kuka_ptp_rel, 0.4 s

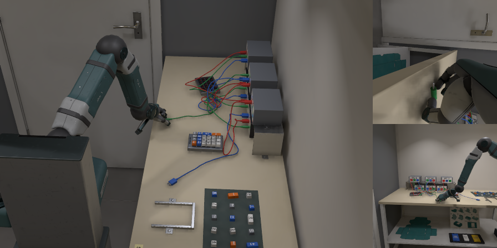R joints 23 51 112 -39 -60, 610 -258 1, 26 -68 -69, 93 36 0, 11, tips 17 28 106, 18 65 107, 6 43 74. Torso joints 665. Base. Camera -987 -426 1184, 80 5 -60, 6 -100 0

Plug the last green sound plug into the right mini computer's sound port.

GRIP(3.4)
SET_thumb({thumb_x 0.2, thumb_y 4.9, thumb_z 0.3})
SET_index({index_x 1.2, index_y -6.3, index_z 0.5})
